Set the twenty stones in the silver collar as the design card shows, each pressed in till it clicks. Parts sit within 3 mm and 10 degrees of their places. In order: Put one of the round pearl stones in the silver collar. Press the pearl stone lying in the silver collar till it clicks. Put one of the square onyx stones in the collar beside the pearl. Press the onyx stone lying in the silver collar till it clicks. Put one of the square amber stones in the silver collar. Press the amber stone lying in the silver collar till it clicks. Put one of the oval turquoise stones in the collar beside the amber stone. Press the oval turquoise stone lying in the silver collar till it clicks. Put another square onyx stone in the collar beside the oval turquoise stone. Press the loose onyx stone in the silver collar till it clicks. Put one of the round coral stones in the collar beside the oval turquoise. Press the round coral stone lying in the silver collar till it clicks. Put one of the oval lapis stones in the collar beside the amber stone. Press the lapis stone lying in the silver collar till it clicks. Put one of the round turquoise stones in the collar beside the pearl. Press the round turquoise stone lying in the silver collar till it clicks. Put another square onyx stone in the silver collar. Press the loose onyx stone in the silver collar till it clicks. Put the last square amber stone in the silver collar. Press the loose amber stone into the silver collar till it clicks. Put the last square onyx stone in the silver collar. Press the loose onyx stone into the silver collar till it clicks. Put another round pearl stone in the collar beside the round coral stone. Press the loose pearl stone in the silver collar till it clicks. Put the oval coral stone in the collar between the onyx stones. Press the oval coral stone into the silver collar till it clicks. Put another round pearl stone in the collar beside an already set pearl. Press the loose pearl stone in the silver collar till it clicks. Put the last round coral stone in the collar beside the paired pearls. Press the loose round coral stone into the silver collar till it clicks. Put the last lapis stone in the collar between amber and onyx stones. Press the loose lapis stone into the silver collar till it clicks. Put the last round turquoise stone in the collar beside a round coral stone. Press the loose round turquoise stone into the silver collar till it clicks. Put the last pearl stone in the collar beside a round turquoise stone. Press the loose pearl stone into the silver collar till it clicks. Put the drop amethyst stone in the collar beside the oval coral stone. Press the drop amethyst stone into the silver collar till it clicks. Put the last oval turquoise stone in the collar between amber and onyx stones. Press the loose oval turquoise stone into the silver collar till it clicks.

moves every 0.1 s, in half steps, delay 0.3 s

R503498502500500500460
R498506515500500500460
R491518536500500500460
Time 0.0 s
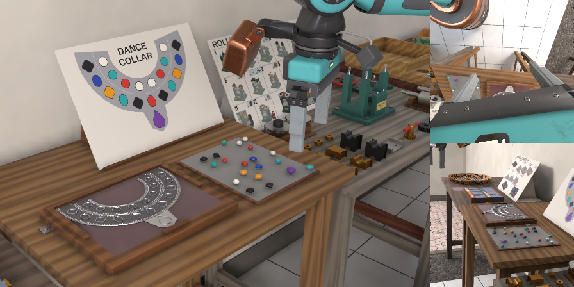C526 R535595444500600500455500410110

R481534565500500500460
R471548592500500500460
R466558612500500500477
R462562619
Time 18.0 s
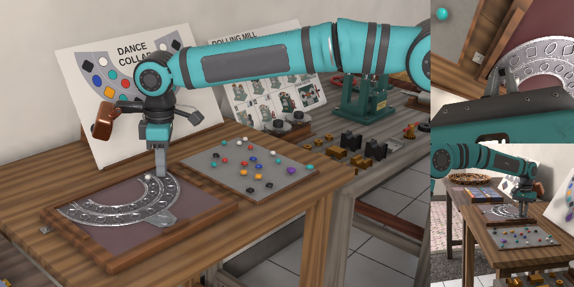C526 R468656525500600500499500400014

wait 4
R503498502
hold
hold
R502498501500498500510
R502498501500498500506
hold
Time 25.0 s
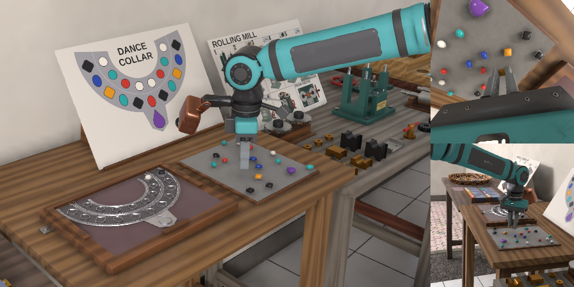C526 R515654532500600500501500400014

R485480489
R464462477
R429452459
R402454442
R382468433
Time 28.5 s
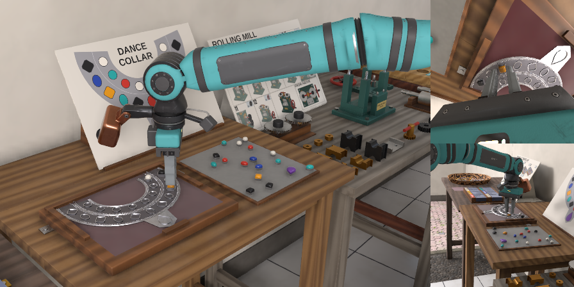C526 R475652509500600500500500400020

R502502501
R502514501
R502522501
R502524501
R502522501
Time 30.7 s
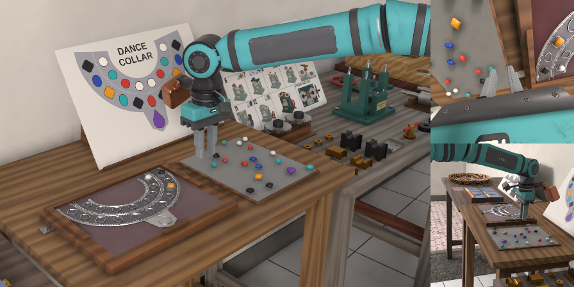C526 R494650537500600500422499437024

hold
R503500499503500499500
R503498499
hold
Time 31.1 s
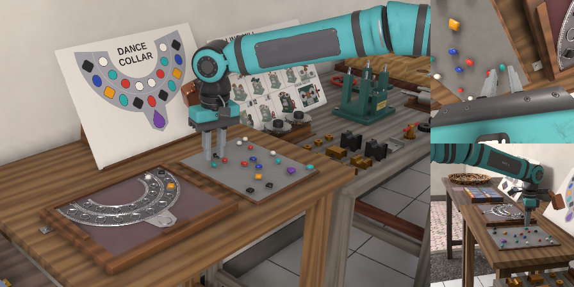C526 R498654542500600499412499453024

hold
hold
R500512500
R500526500
R500530500
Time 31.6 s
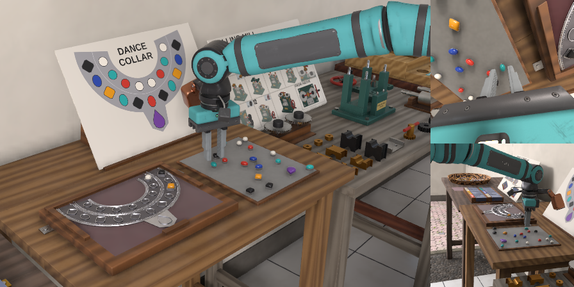C526 R498654542500600500412500453024

R501520498
R503510499
R503502499
hold
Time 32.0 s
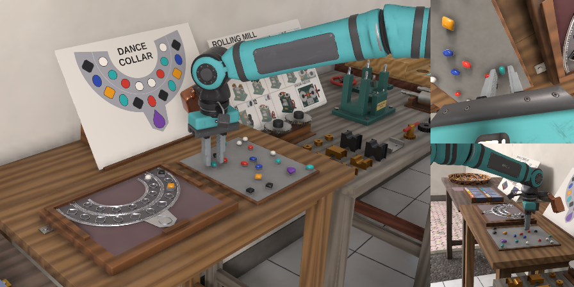C526 R497658542500600500412500453024

R501498498500502500476
hold
hold
R502498501
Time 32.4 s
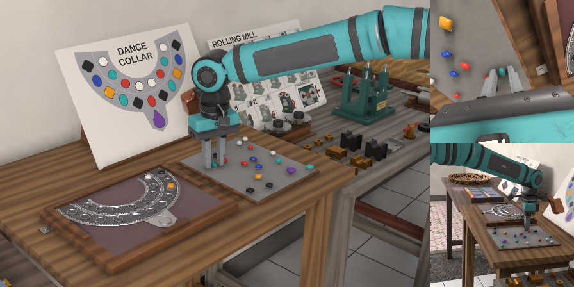C526 R498659542500600500412500453024

R502494501
R502478501
R503462499
R503464499
hold
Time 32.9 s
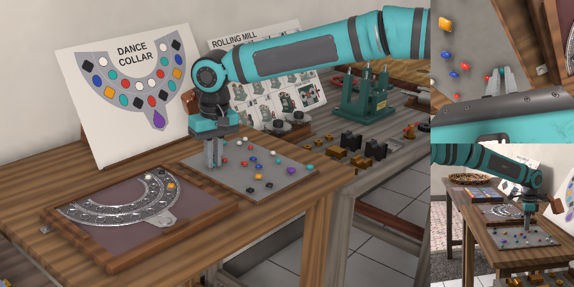C526 R498659542500600500412500453011

hold
hold
hold
R492478482500494500500
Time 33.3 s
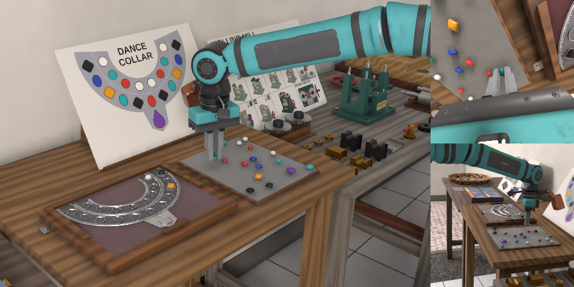C526 R498655542500600500412500453011

R481458461500490500500
R461448427500482500500
R445452399500478500500
R432466376500476500500
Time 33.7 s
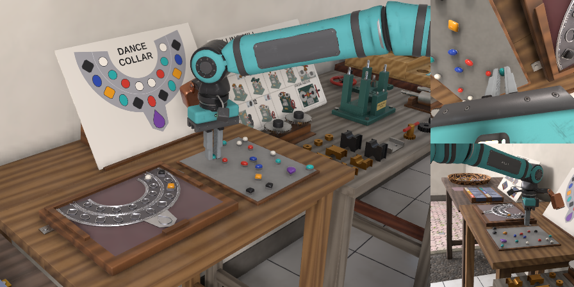C526 R497653540500600500412500452011

R429480370499476502500
R433498375497476501500
R438510386497478501500
R451520408497482501500
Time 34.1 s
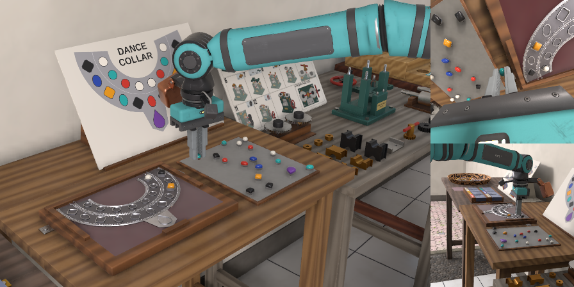C526 R487646523500600501419501441011

R463526431499486502500
R478530458
R489530475
R496528491
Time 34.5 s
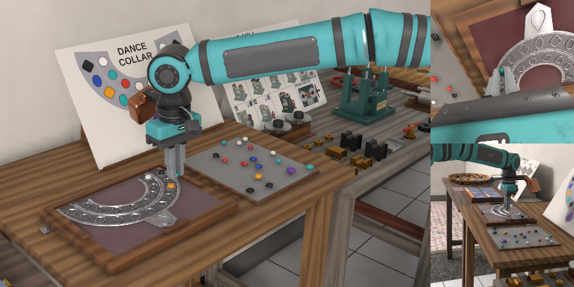C526 R477648505500600500427501432011

R499524497
R502518501
R502512501
R502506501
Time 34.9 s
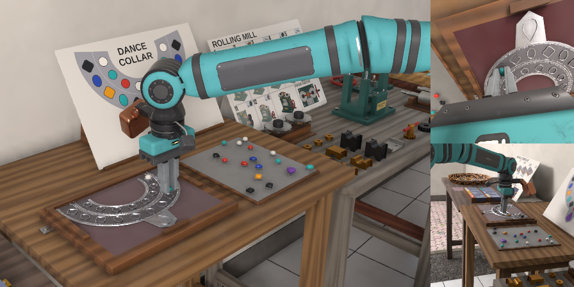C526 R474653501500600500429500430011

hold
hold
R503498499500500500510
R503498499500500500507
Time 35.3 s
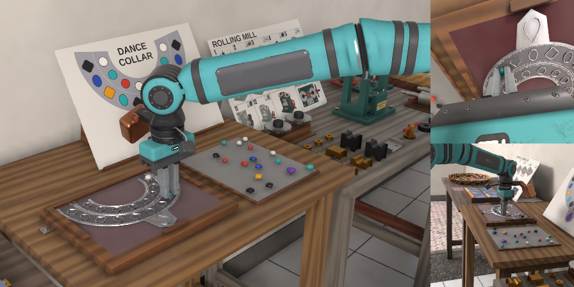C526 R474656500500600500429500430011

R503496499
R502482501
R502470501
R502472501
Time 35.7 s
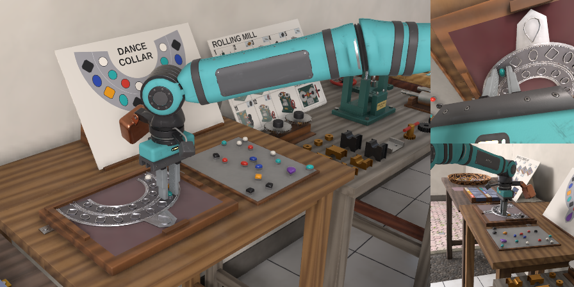C526 R474656500500600500429500430018

hold
hold
hold
R503496502500500500482
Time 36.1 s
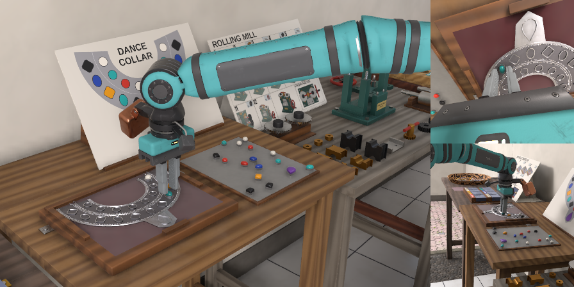C526 R474652500500600500429500430018

hold
hold
hold
R503504499
R503514499
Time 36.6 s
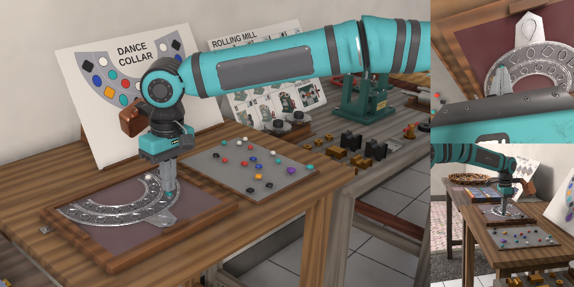C526 R474652500500600500429500430000

R503522499
R502524501
R502522501
hold
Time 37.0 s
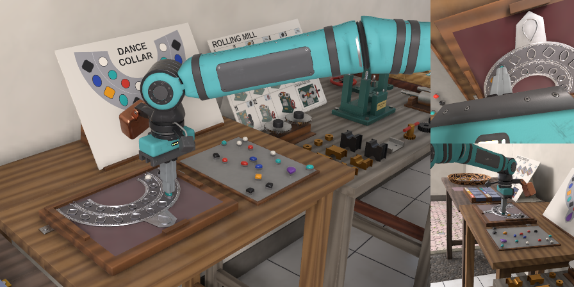C526 R474654500500600500429500430000

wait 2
R502498501
R505476503498500499526
R524462507500498500500
R550452513
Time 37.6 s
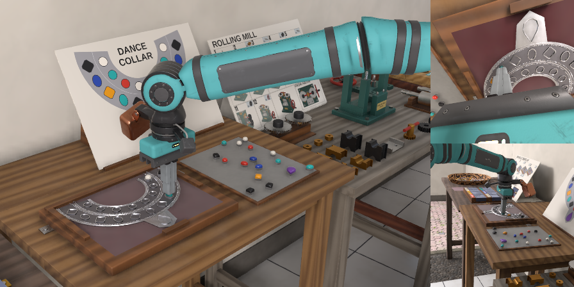C526 R475654500499600500429500430000

R588458520500496500500
R615470529500496500500
R633486534500496500500
R640498534500494500500
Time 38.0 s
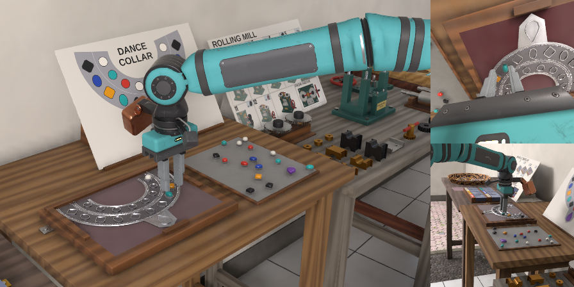C526 R476651501500600500429500430026

R635514533
R626526530500496500500
R599536524500496500500
R571536517
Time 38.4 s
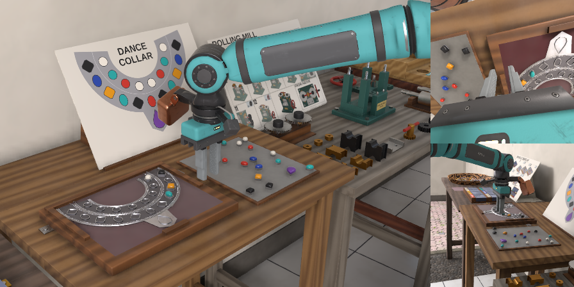C526 R498647506500600500431500428026

R541526509
hold
R508502502
hold
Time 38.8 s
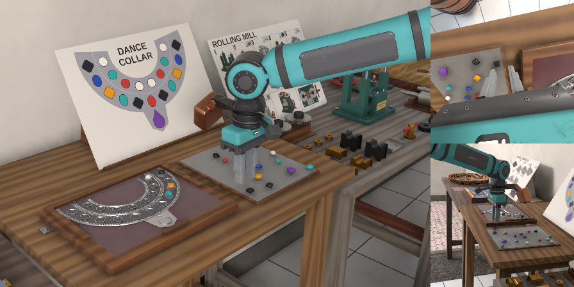C526 R516652511499600500433499426026

hold
hold
R500512500
R500524500
R501528498
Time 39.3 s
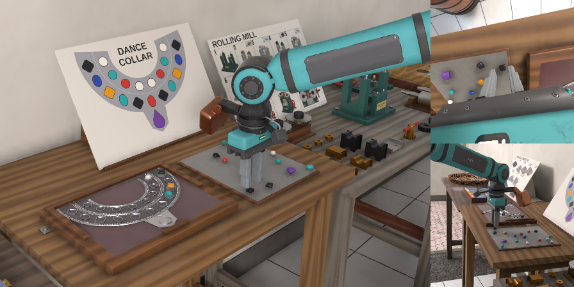C526 R518654511500600500433500426026

R501522498
hold
hold
hold
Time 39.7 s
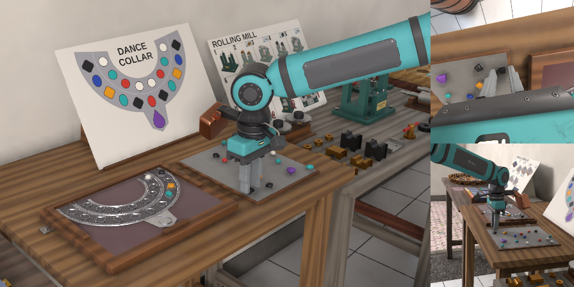C526 R518658511500600500433500426026

R502498501500500500474
hold
hold
hold
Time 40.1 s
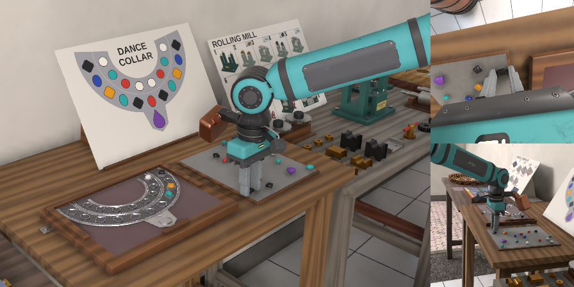C526 R518659511500600500433500426026

R503486499
R503468499
R503462499
R502472501
R502486501
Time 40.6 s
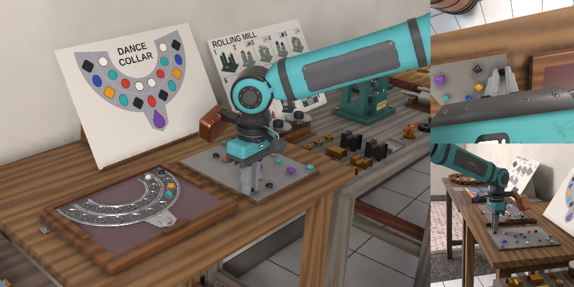C526 R518659511500600500433500426014

hold
hold
hold
R482478492500488500500
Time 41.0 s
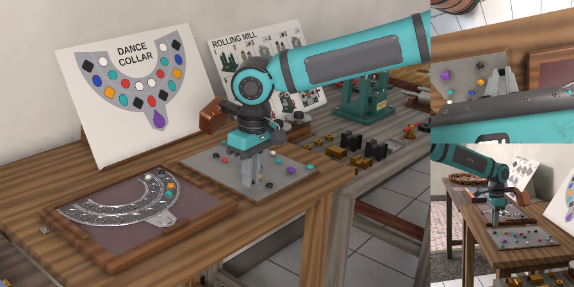C526 R518655511500600500433500426014

R458458481500474500500
R419448465500458500500
R389452453500446500500
R363466445500440500500
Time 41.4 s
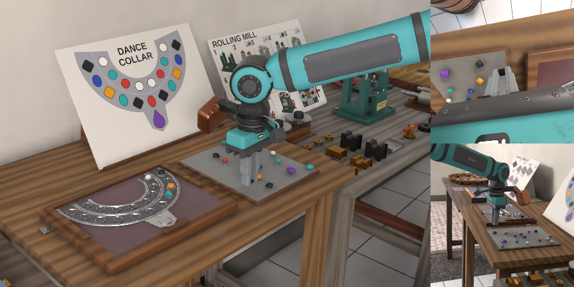C526 R516653511500600500436500424014

R356482441500438500500
R362498442499440502500
R376510448499446502500
R399520459499456502500
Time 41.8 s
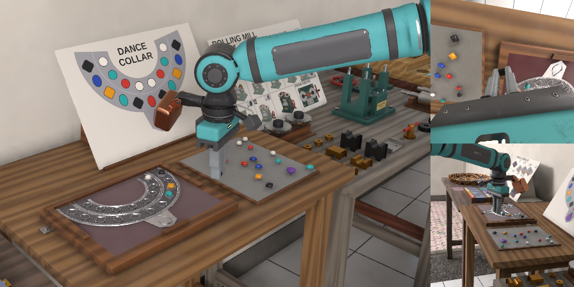C526 R497645503500600501462501407014

R424528468499466502500
R453532482499478502500
R475532491
R491528495
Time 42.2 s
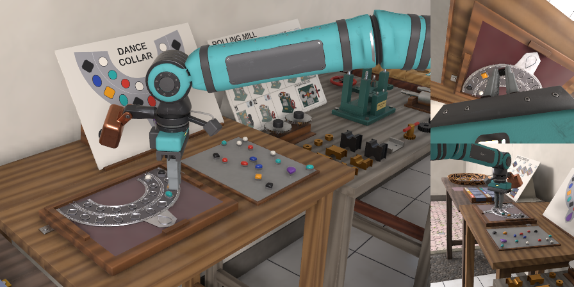C526 R476648494500600501492501400014

R498524499
R502518501
R502512501
hold
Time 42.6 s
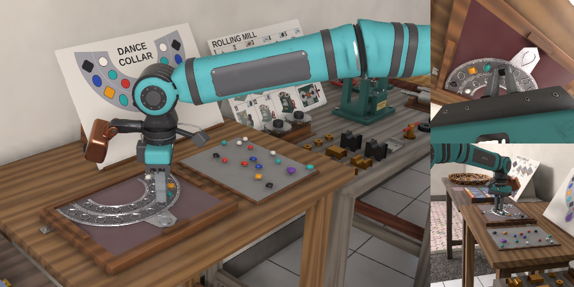C526 R472653492500600500500500400014

hold
hold
R502498501500500500510
R502498501500500500506
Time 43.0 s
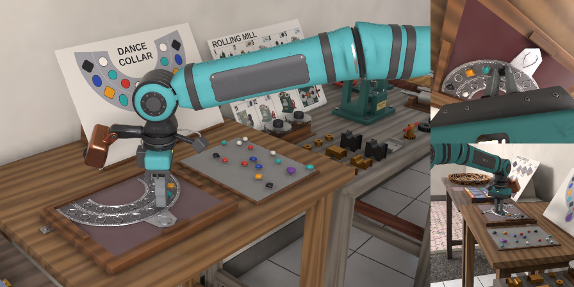C526 R471656492500600500499500400014

hold
R504498500
R504494500
R504482500
R502470501
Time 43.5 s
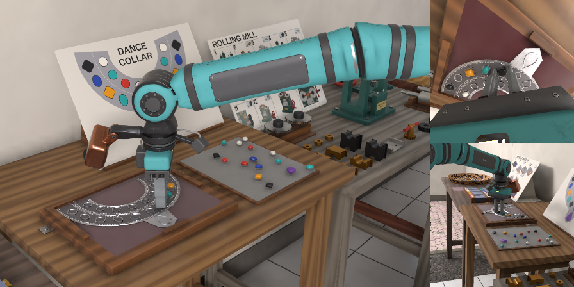C526 R471656492500600500499500400020

R502472501
hold
R502492501
hold
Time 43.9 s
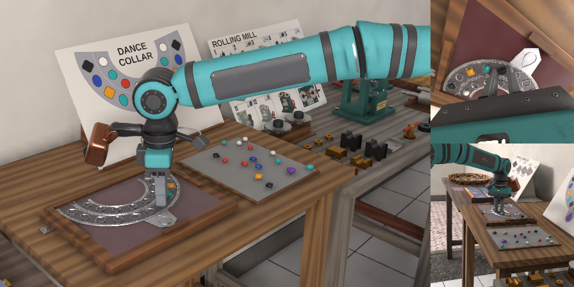C526 R471654492500600500499500400020

R502496501500500500480
hold
hold
hold
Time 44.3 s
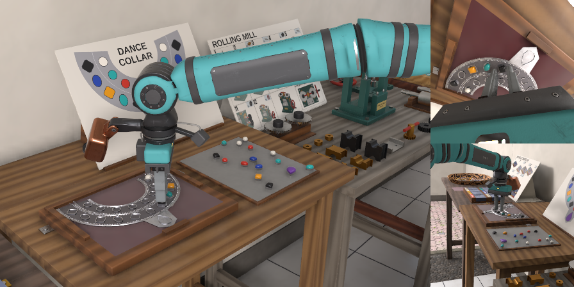C526 R471652492500600500499500400020

R503502499
R503514499
R502522501
R502524501
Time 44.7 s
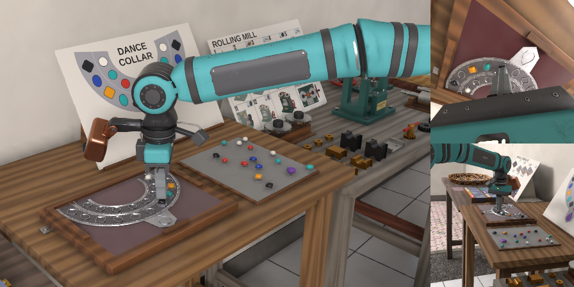C526 R471652492500600500499500400000

R503522502
hold
hold
hold
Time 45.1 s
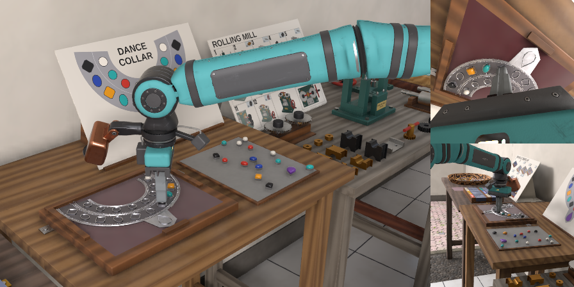C526 R471654492500600500499500400000

R502498501
R504476505498500499525
R517460523500502500500
R532450548500504500500
R554454584500508500500
R568468610500510500500
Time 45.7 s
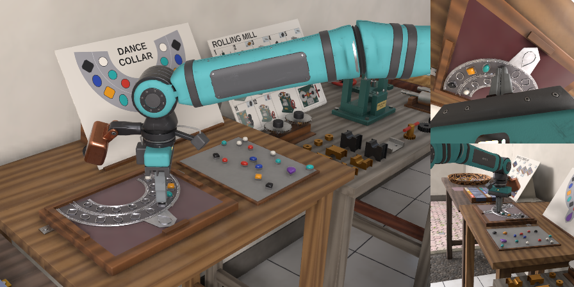C526 R471654492500600500499500400010

R580478631500512500500
R584488635500512500500
R585498638500512500500
R584510635500512500500
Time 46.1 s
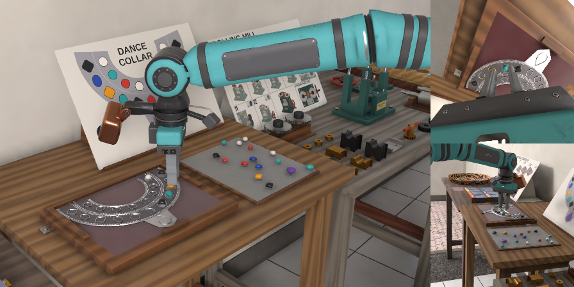C526 R478647504500600500496500400025

R582522632502512501500
R576530621503510499500
R560540596503508499500
R544540569501506498500
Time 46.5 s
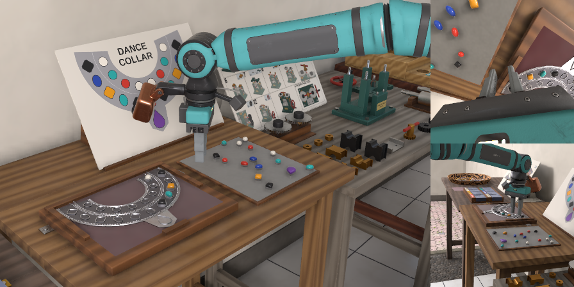C526 R492646527500600499489499401025

R524528539
R512514519
hold
hold
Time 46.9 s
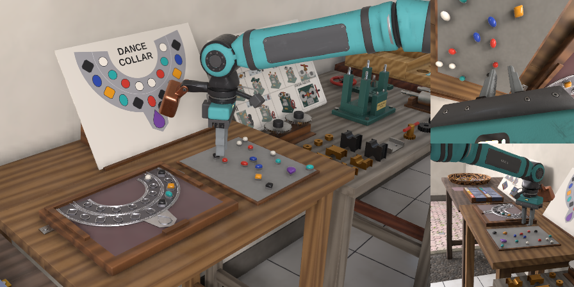C526 R503652545500600500483500401025

hold
hold
hold
R501496498
hold
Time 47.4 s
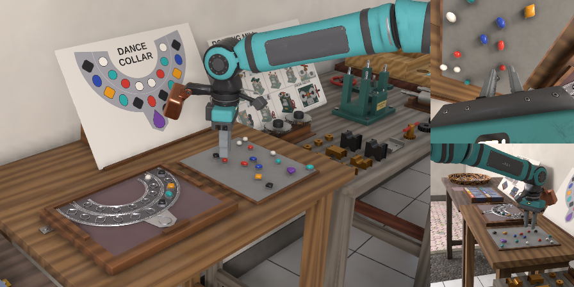C526 R504654547500600500482500402025

hold
R502512497
R502526497
R501530498
R503522499
R503510499
hold
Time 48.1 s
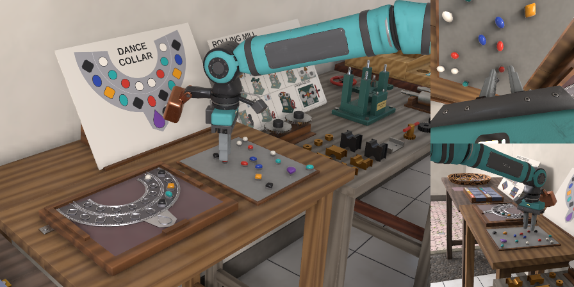C526 R504657547500600500482500402025

hold
R500498500500500500475
hold
hold
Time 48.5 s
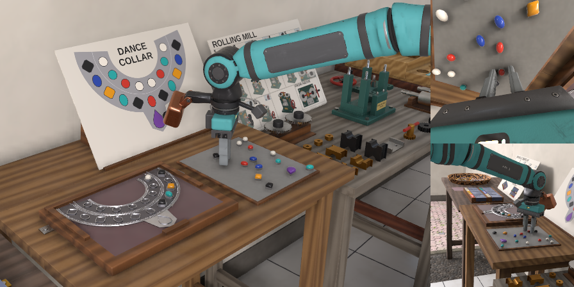C526 R504659547500600500482500402025

R503498499
R503494499
R503478499
R503462499
R503464499
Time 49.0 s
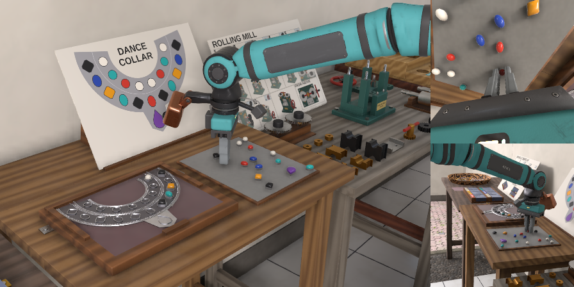C526 R504659547500600500483500402012

hold
hold
hold
hold
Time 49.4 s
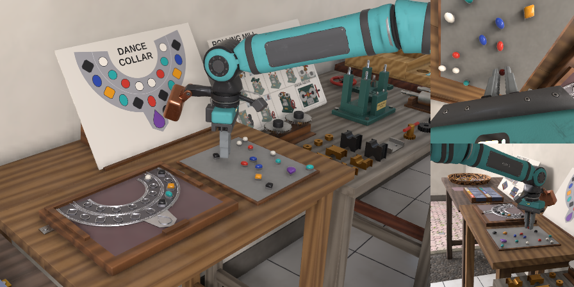C526 R504655547500600500483500402012

R488478484
R471462465
R446450437
R427452415
R411462398
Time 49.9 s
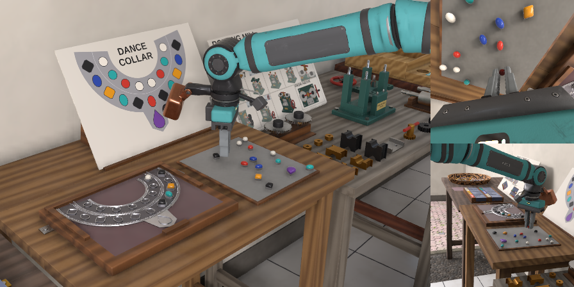C526 R504654547500600500482500402012

R406474391
R403486387
R405496388
R411506394
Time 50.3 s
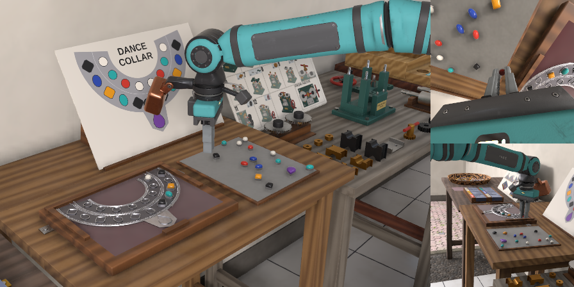C526 R493646534501600500482500402012

R420516406
R435522424
R452528443
R470530464
